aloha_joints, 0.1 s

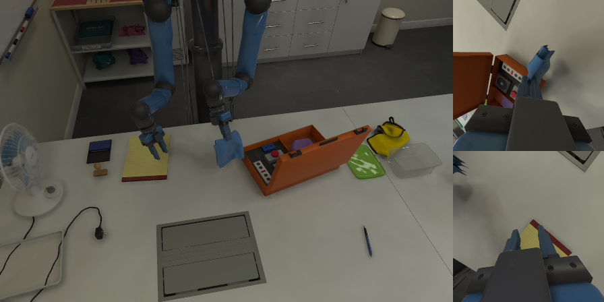R joints 18 6 111 17 -108 -57, 487 -285 160, 22 22 -95, 71 -71 0, 39. L joints -39 13 110 -26 -109 -34, 485 12 208, 40 22 -89, -78 -43 -45, 6. Torso joints 701. Base. Camera 1445 -150 1182, -67 11 -74, 17 99 0
[-0.673, 0.221, 1.912, -0.457, -1.901, -0.593, 0.07, 0.321, 0.113, 1.935, 0.299, -1.889, -0.987, 0.41, 0.701, 0.000, 0.000, 0.000]

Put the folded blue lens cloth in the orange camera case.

[-0.653, 0.194, 1.996, -0.455, -1.879, -0.724, 0.05, 0.321, 0.113, 1.936, 0.299, -1.889, -0.987, 0.41, 0.701, 0.000, 0.000, 0.000]
